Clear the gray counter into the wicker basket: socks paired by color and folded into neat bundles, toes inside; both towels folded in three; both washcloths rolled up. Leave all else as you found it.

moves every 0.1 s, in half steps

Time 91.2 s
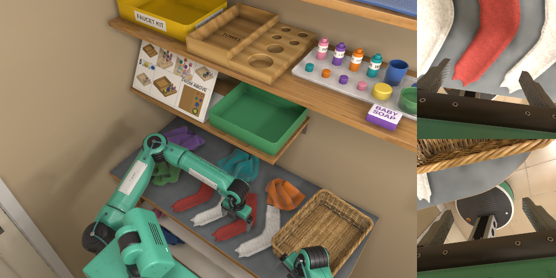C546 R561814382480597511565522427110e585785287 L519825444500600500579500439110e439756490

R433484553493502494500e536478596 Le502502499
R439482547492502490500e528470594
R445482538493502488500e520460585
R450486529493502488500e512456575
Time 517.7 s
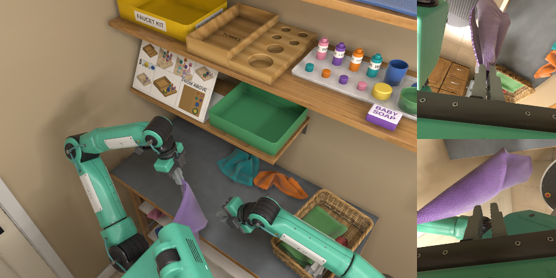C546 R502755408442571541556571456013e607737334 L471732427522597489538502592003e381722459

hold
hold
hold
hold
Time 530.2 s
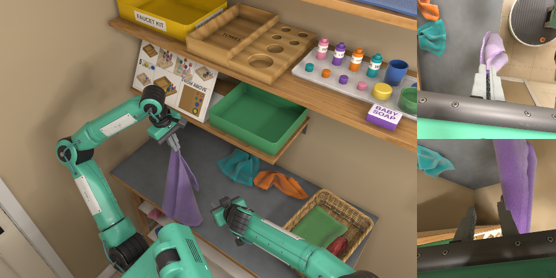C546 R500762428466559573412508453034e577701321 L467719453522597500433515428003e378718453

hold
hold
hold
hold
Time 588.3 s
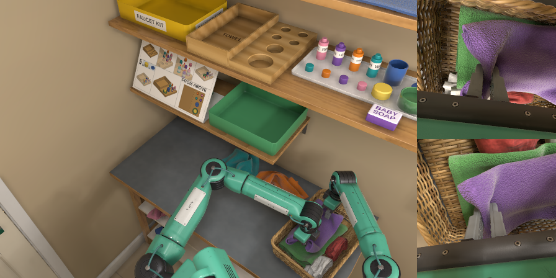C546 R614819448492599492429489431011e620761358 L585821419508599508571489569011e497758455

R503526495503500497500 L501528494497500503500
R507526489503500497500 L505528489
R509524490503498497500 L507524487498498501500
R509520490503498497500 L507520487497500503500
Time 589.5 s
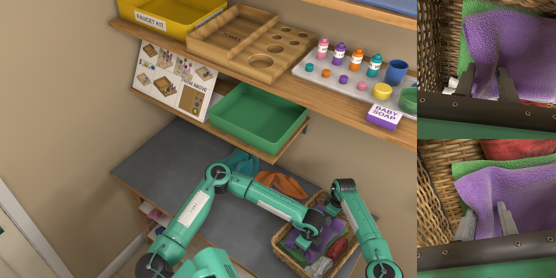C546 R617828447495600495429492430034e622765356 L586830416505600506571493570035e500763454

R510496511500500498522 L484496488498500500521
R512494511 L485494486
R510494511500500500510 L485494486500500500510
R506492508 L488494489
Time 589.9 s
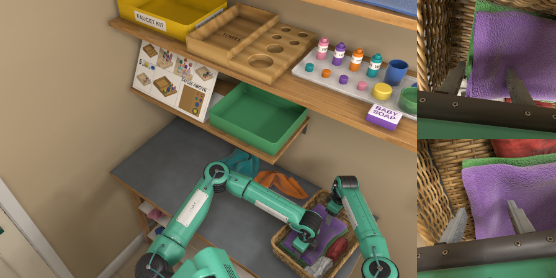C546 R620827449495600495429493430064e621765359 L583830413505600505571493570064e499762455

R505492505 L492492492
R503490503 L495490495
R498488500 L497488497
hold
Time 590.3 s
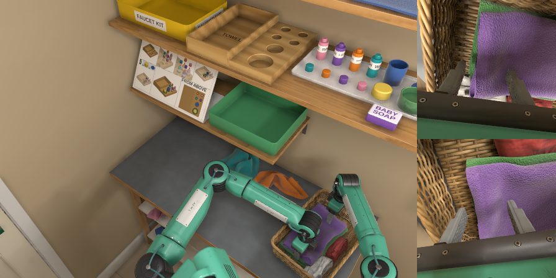C546 R621825450495600495429493430064e620765360 L582828412505600505571493570065e499761455

L498496500
hold
hold
R500468500 L496468499
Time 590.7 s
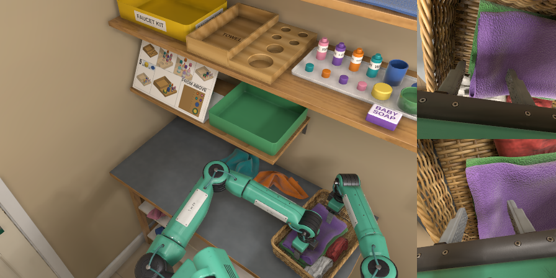C546 R621824450495600495429492430064e620765360 L582827412505600505571493570065e499761455

R500438502 L495440497502500499500
R500426502500500502500 L495428497
R498434500 L495434495
R500460500 L496460499
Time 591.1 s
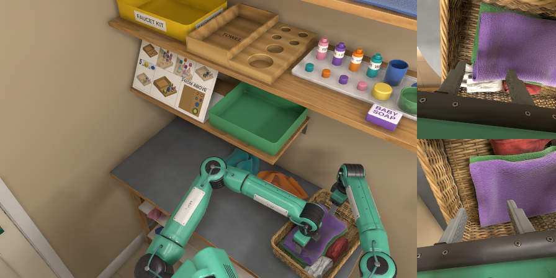C546 R621810451494600495429492430064e617759360 L582813412506600506571492570065e497754454

L498486500
R500498500 Le500496498
L498500500500500498500
L499498498
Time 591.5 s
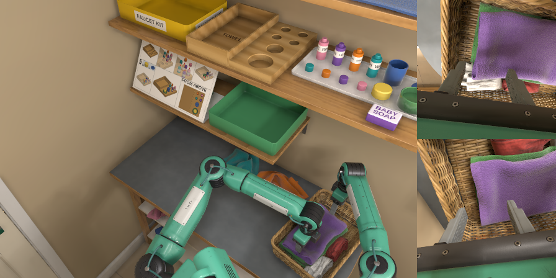C546 R622810451494600494429491430064e617759361 L582813412506600506571491570065e497752453

R497498497
hold
hold
R483482485501498496500 L477484502497500503500
R468466471503498495497e514468468 L455466507495498505497
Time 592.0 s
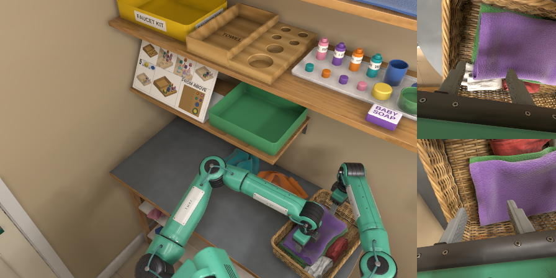C546 R620809450495600494429492430064e618758359 L580812412505600505571493570065e495752454

R454456462508498494500 L436456515494494507500
R445458457508496492500 L424460522494494509500
R440472458508496494500 L421474534497494505500
R437486462507496496500 L420486546500496500500
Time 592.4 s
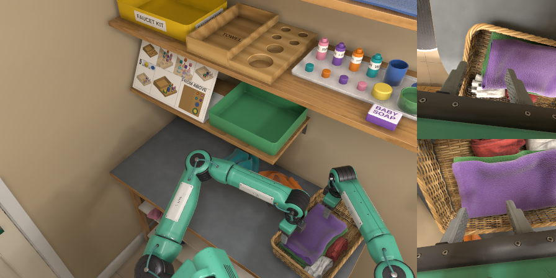C546 R609801441501600501431501428061e623749348 L565804417501600501568498573062e482749460

R436494466505496495500 L421494552505496497500
R436494467505496497500 L418496554505494495500
R434494469505494497500 L416496555505494497500e402502523
R433494471505494497500 L415496559505496497500
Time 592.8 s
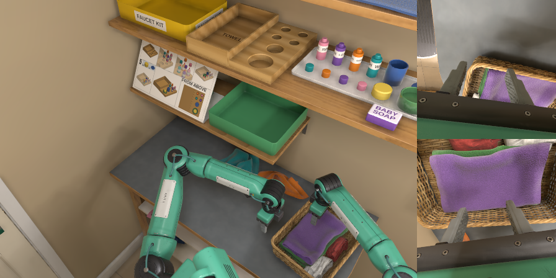C546 R595800434504600505433507426061e624745343 L547803429504600505565494576062e460750466

R435496473505496497500e492480498 L418496558507496496500
R438500476505496495500 L421498561507496496500
R438500476505496495500 L423500561507496496500
R439502479505496495500 L427502562507496496500
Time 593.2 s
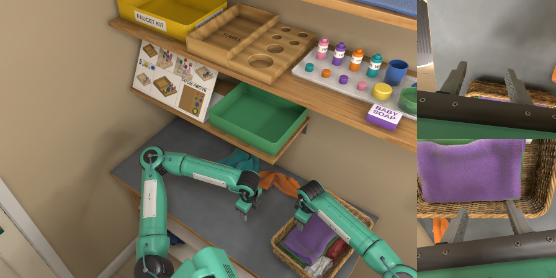C546 R582800429508599510436512424061e623741342 L530803443508599510563488577062e438754468

R439506481508496494500 L430506565508498494500
R439508481508496494500 L434510568508498494500e408524487
R440510483508496494500 L435512568508496494500e418526483
R444514484508496494500 L440512565508496494500e424532483
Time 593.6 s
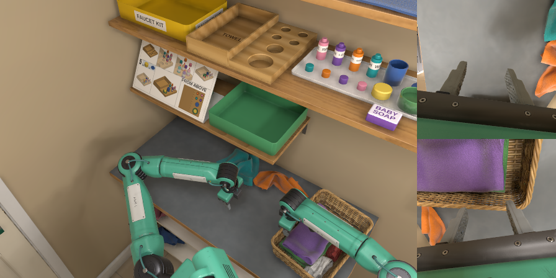C546 R570802425512598515439519423061e619737344 L516805456512598515561481577062e416760466

R455512489505496495500 L451512556507498496500
R467510492503498497500 L465508543507498498500
R483504494 L482504522
R495500495502500500500 L495500505
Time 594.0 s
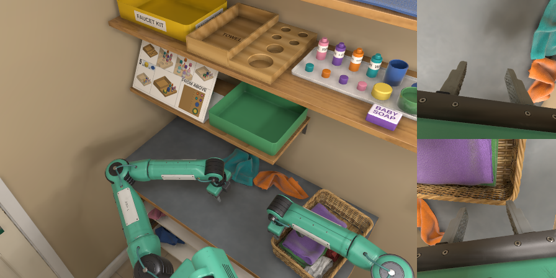C546 R560805423515597519441524423061e616736347 L506807468515597519559476577062e406765463

R500498498
hold
hold
hold
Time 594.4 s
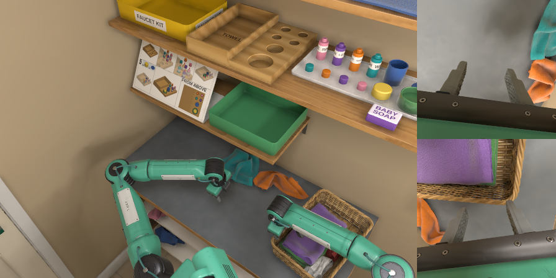C546 R560804424515597519441524423061e616736347 L506807468515597519559476577062e406765463

L503498497
hold
hold
hold
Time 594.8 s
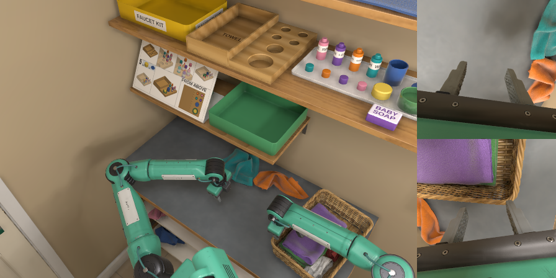C546 R561804424515597519441524423061e616736347 L507807468515597519559476577062e406765463

B500501500
B499508500
B498522500
L496498499 B496537500
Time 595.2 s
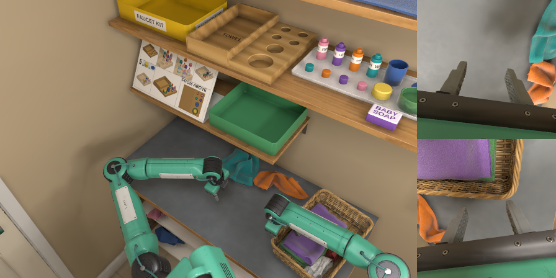C546 R558805425514597520441524423061e613736349 L504807469514597520559476577062e403765465

B495549500
B495555500
R496498499 B495555500
B495551501
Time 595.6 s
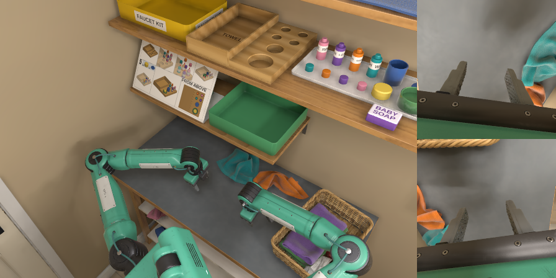C546 R535805440515597519441524423061e594736362 L481807484515597519559476577062e383765477

B496542501
B497528500
B498513500
hold
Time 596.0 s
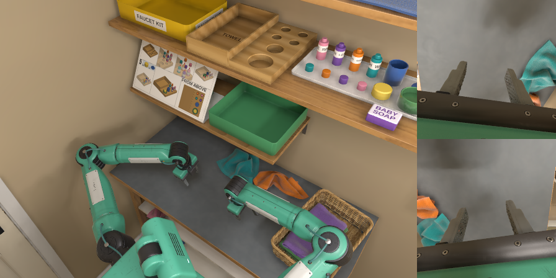C546 R525804445515597519441524423061e582736368 L472807490515597519559476577062e372764485

hold
hold
hold
hold
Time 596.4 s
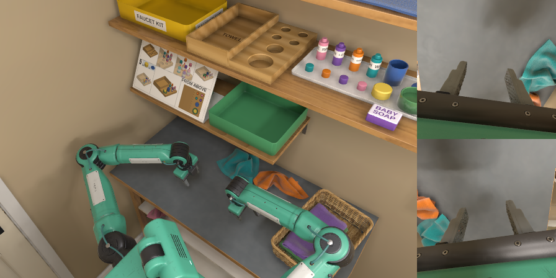C546 R526805445515597519441524423061e582736369 L472807489514597519559476577062e372765484

hold
hold
hold
hold
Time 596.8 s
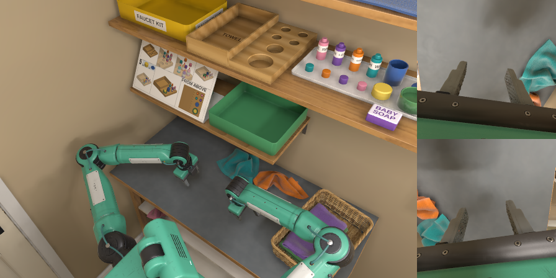C546 R526804445515597519441524423061e582736369 L472807489514597519559476577062e372765484

R500518515505496503500 L507514514499506498500
R504538534509490506497 L517532531499514496497
R508554551513486507500 L528546546497520495500
R507562564516484510500 L533552556496524493500
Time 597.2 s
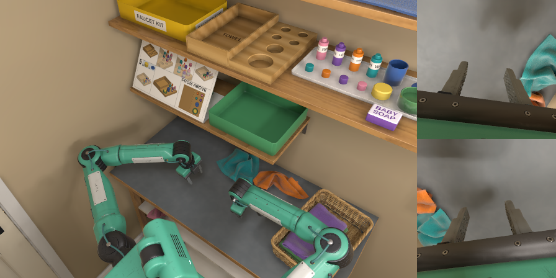C546 R527814454508596527446527420058e584742371 L477815497519597515567476571059e373768485

R507560570518482511500 L537550559496524493500
R509550570518482511500 L537542559496524493500
R513538571514484512500 L539534557495524495500e533514515
R515530574509486513500 L541530560492522498500e551510519
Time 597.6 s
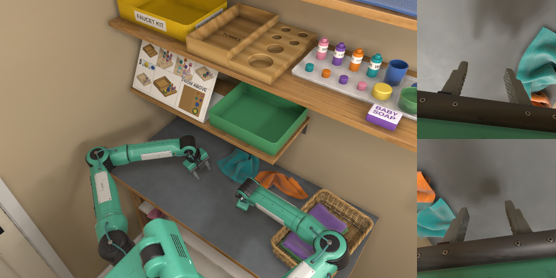C546 R529824471496593537454531417058e587756376 L485825511525597506577476559059e378773488

R516524574501490513500 L543526560491518504500e569506521
R518522577495492511500 L544526563487518509500
R517520579493492513500 L544522563487518511500
R521516581493492513500 L546520563487516511500
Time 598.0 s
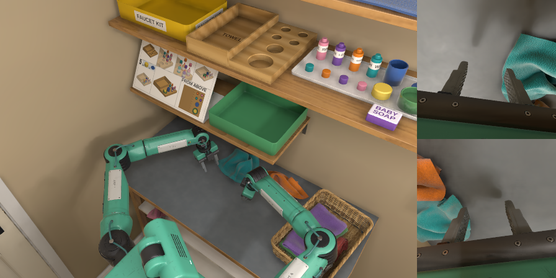C546 R533829486486593533457524413058e583767385 L493831524520598495585486550059e395775493

R522512584493492513500 L548516564487516511500
R523508582493492511500 L546512563487516511500
R519506571496494509500 L542506554489514510500
R516500553496496507500 L532502539492510506500
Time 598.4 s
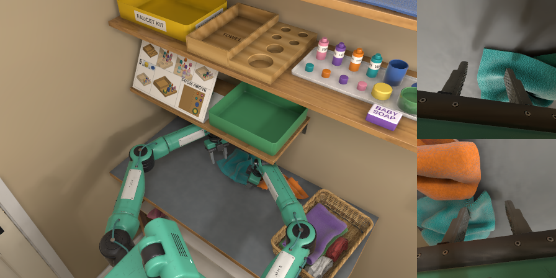C546 R537832504476593526460515410058e570777398 L503834538510598483591498541059e420777494

R508496527499498504500 L518496519497506503500
R500496506
hold
R501496496
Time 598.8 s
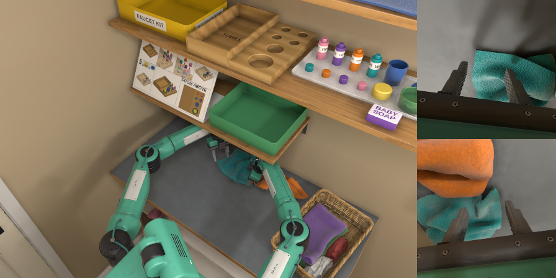C546 R538831508474593526461514409058e566778401 L505834541508598481592500538059e427778493

L500500498500500500504
R500506498499500498500 L502506499500500498500
R498512500497500495500 L504514499503500497503
R494514499496500493500 L502516499503500497500
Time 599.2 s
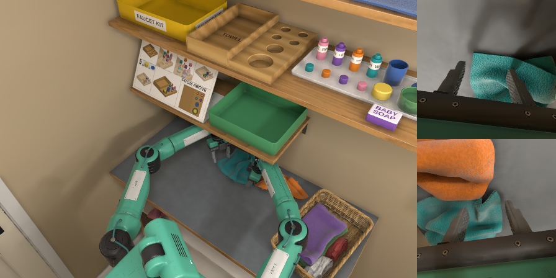C546 R538833508476594525461514409058e564779402 L506836541509598481592498538066e426779493

R494514499496502493500 L504516499501500496504
R498514500496502493500 L504516499501500496500
R499514498495502495500 L506516500503500497500
hold
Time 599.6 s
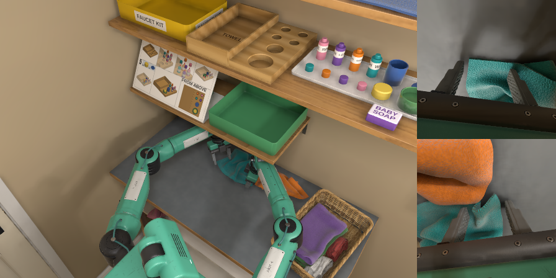C546 R537837509481596521460512409058e561779404 L507840542512598482592495538070e426781493

L501500496
R501498496
hold
hold
hold
hold
R501498496
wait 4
R499500496 L499500498
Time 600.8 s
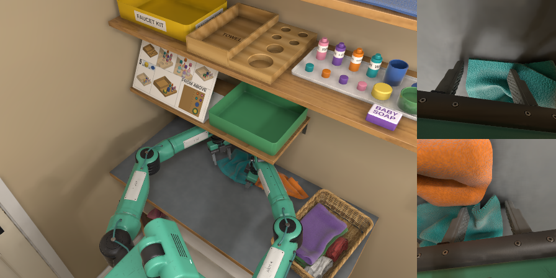C546 R538837509481596521460512409058e561780404 L507841541512598483592495538070e426781493

R499502496 L500502498
R501502496
R500502498 L501500496
hold
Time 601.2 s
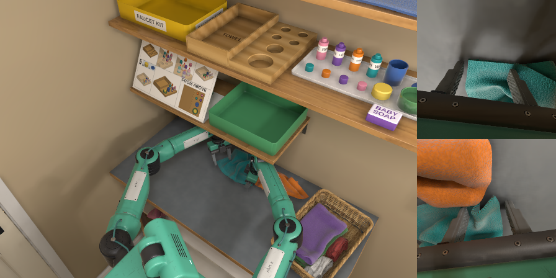C546 R537838509481596521460512409058e561780404 L507841542512598483592495538070e426781493

R500502498
hold
hold
R500502498502500499460 L499498498500500500460
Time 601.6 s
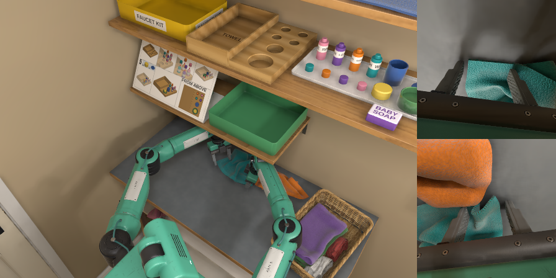C546 R537838509481596521460512409055e560780404 L507841541512598483592495538070e426781493

R500502498502500499460 L499498498500500500460
R500500498500500500460 L501500496500500500460
R499498496500500500490 L501498496500500500490
R499500496500500500491 L499496496500500500490
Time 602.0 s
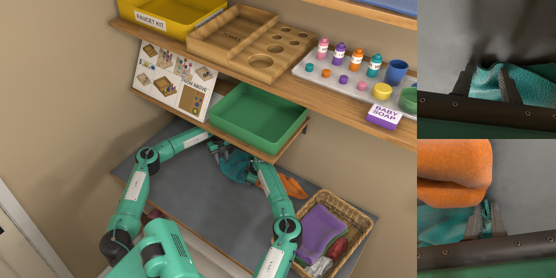C546 R537838509481596521460512409013e561780404 L507841542513598483592495538039e426782493

R501500496500500500493 L499498498500500500461
R499500496500500500495 L500500498
R499502496500500500495
L499500496
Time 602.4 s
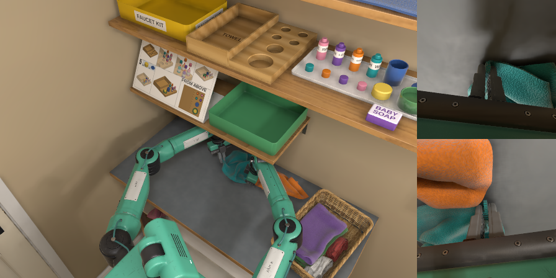C546 R538838509481596521460512409007e561780404 L507841542513598483592495538005e426782493

hold
hold
R499500496
hold
R499502496 L499502496
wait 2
R498500493500504500500 L495498495500492498500
R497498489500510498500 L490496491501486496500
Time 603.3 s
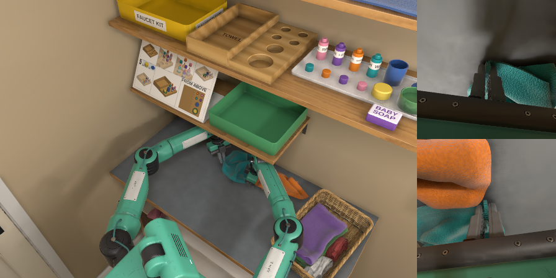C546 R537838508482596522458513410007e561780404 L506841541515598484591493542005e424782494

R494496484500516498500 L485492486501482496500
R492492482500520498500 L484488482503478495500
R492486475501522496500 L481482477504472493500
R489484468503524497500 L478480474504468493500
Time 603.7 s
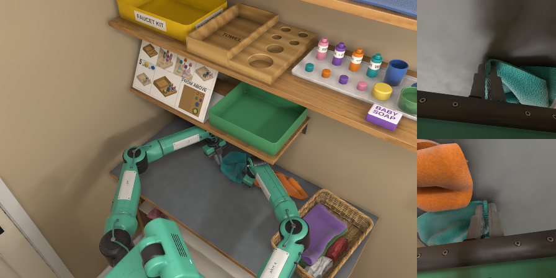C546 R536837504488596525445515418007e566776401 L502839538521597490581488557005e412781494

R488480466503526497500 L475478469504468493500
R489480462503526497500 L474478465504470493500
R484478459503516495500 L471476460504478493500
R483478452504506493500 L468474453506486493500
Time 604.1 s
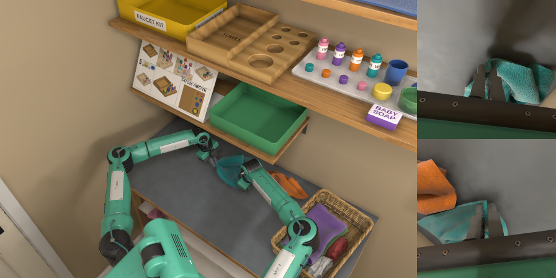C546 R533833497495596529434518427007e571769396 L497835531528596497569483570005e397778493

R481472446506500493500 L466472446508490494500
R476468438506498493500 L464470439508492494500e436484484
R475468434506496493500e522460468 L463468433508494494500
R476466432505494495500e520458468 L464466431507496496500
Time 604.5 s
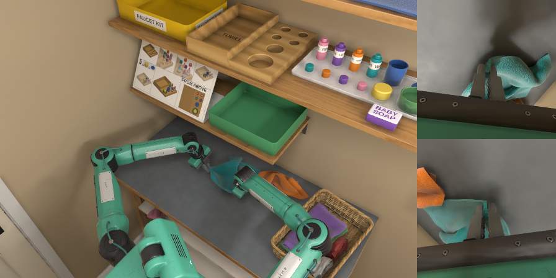C546 R527826483500594534437526427007e577759389 L489828516533594506563474573005e382775489

R477462435505496495500 L465464435507496496500
R479462437506496493500 L467464436505496495500
R478458439501496496500 L468460436502496499500
R480458439496498501500 L472458439499498504500
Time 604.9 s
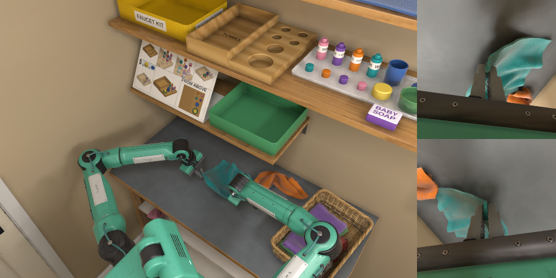C546 R522818470502593536440530426007e580750381 L481820503535593510560470574005e371773485

R484454440493498504500 L476452440497498505500
R485450443493498504500 L480450439495498505500
R484446442495498503500 L480446439495498505500
R481444444495498503500 L478444441495498505500
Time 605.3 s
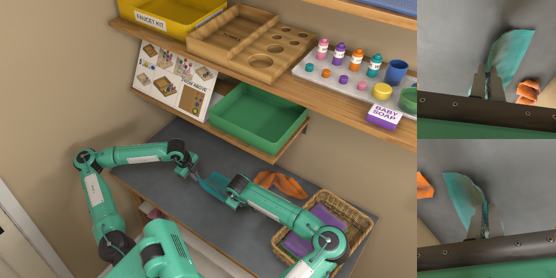C546 R519807457500595532440526424007e583744374 L477809490531595507560475576005e368770483

R481444446493498502500 L477444445495498505500
R478442449493498504500e500470475 L476444447495498505500
R475442452493498504500e497470479 L473444450494498507500
R470444453493500504500e496474484 L469444451494498507500
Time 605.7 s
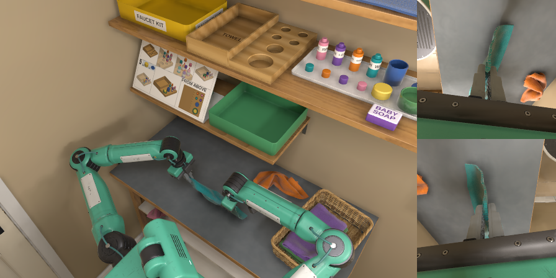C546 R514795446497596527441520422007e583737368 L471797479527596504560480578005e366767482

R468444455492500506500e493474486 L468442453492498506500
R469444457492500506500e493476488 L468444455492500506500
R472446462493500504500 L471448460492500506500
R478454466495500505500 L476454465494500507500
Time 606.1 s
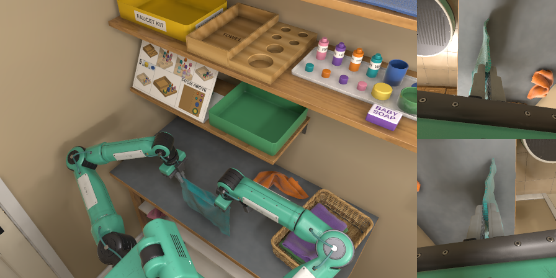C546 R507783438493597522440514421007e582731365 L464785470523597499560486579005e364762480

R481462470495500505500 L480462472495500505500
R485470478495500503500 L487470478495500503500
R491482487 L491482485
hold
